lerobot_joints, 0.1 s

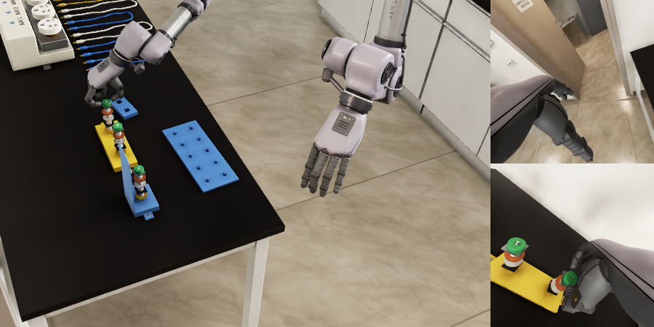R joints -18 20 89 -9 -43 50, 352 -454 129, -1 0 -100, 83 -56 -1, 17, tips 15 24 108, 23 69 109, 5 43 74, -11 40 65, -27 37 59. L joints 13 7 122 7 -98 4, 494 296 420, 0 0 -100, -100 0 0, 96, tips 15 12 123, 26 -105 124, 5 -106 125, -16 -106 122, -40 -102 103. Torso joints 718. Base. Camera 1338 602 1285, -62 -36 -70, -55 84 5
{"right_j1.pos": -18.3, "right_j2.pos": 20.1, "right_j3.pos": 89.2, "right_j4.pos": -9.0, "right_j5.pos": -43.4, "right_j6.pos": 49.8, "right_grip.pos": 18, "right_thumb_x.pos": 15.3, "right_thumb_y.pos": 24.1, "right_thumb_z.pos": 108.2, "right_index_x.pos": 22.9, "right_index_y.pos": 68.8, "right_index_z.pos": 109.3, "right_middle_x.pos": 5.0, "right_middle_y.pos": 43.3, "right_middle_z.pos": 73.6, "right_ring_x.pos": -11.3, "right_ring_y.pos": 40.0, "right_ring_z.pos": 65.1, "right_little_x.pos": -27.0, "right_little_y.pos": 37.5, "right_little_z.pos": 59.2, "left_j1.pos": 13.3, "left_j2.pos": 7.3, "left_j3.pos": 122.2, "left_j4.pos": 6.8, "left_j5.pos": -98.3, "left_j6.pos": 4.0, "left_grip.pos": 100, "left_thumb_x.pos": 15.0, "left_thumb_y.pos": 12.0, "left_thumb_z.pos": 123.1, "left_index_x.pos": 25.9, "left_index_y.pos": -105.4, "left_index_z.pos": 124.4, "left_middle_x.pos": 5.0, "left_middle_y.pos": -106.2, "left_middle_z.pos": 125.3, "left_ring_x.pos": -16.1, "left_ring_y.pos": -106.3, "left_ring_z.pos": 121.7, "left_little_x.pos": -39.7, "left_little_y.pos": -102.0, "left_little_z.pos": 103.2, "t1.pos": 717.6, "forward.pos": 0.0, "left.pos": 0.0, "turn_left.pos": 0.0}

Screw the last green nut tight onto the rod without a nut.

{"right_j1.pos": -20.2, "right_j2.pos": 27.0, "right_j3.pos": 91.1, "right_j4.pos": 15.9, "right_j5.pos": -34.8, "right_j6.pos": 17.2, "right_grip.pos": 18, "right_thumb_x.pos": 15.6, "right_thumb_y.pos": 23.7, "right_thumb_z.pos": 108.1, "right_index_x.pos": 22.9, "right_index_y.pos": 68.9, "right_index_z.pos": 109.2, "right_middle_x.pos": 5.0, "right_middle_y.pos": 43.5, "right_middle_z.pos": 74.1, "right_ring_x.pos": -11.3, "right_ring_y.pos": 40.0, "right_ring_z.pos": 66.1, "right_little_x.pos": -27.3, "right_little_y.pos": 37.4, "right_little_z.pos": 59.6, "left_j1.pos": 13.3, "left_j2.pos": 7.2, "left_j3.pos": 122.2, "left_j4.pos": 6.6, "left_j5.pos": -98.2, "left_j6.pos": 3.9, "left_grip.pos": 100, "left_thumb_x.pos": 15.0, "left_thumb_y.pos": 11.9, "left_thumb_z.pos": 123.1, "left_index_x.pos": 25.9, "left_index_y.pos": -105.4, "left_index_z.pos": 124.4, "left_middle_x.pos": 5.0, "left_middle_y.pos": -106.2, "left_middle_z.pos": 125.3, "left_ring_x.pos": -16.1, "left_ring_y.pos": -106.3, "left_ring_z.pos": 121.7, "left_little_x.pos": -39.7, "left_little_y.pos": -102.0, "left_little_z.pos": 103.2, "t1.pos": 717.6, "forward.pos": 0.1, "left.pos": 0.0, "turn_left.pos": 0.0}
